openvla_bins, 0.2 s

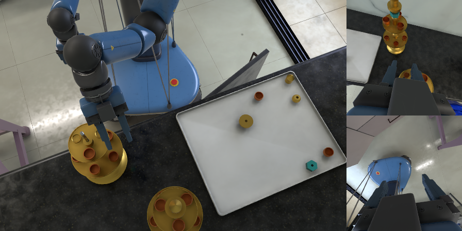R -346 -210 1225, 0 37 93, -100 7 -3, 94. L -132 57 796, 25 83 50, -92 37 -16, 40. Base. Camera 1062, 0 -37 -93

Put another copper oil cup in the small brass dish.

128 128 128 128 128 128 255 163 121 144 128 128 125 108 128 128 128
